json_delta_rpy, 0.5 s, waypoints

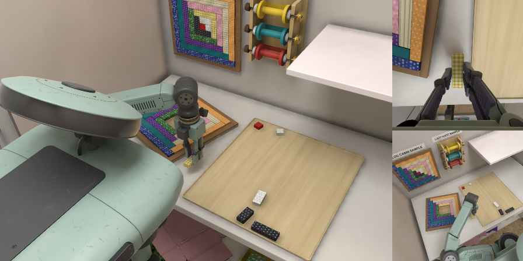R 549 59 69, 2 -1 -100, -3 -100 1, 24. Base. Camera -198 -526 939, 62 47 -63, 56 -82 -6

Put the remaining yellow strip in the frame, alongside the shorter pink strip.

{"arm": {"position": {"x": 115.6, "y": 106.6, "z": -0.3}, "rotation": {"roll": 0.5, "pitch": -2.6, "yaw": -11.9}, "grip": 0.11}, "base": {"forward": -0.1, "left": 0.0, "turn_left": 0.0}}
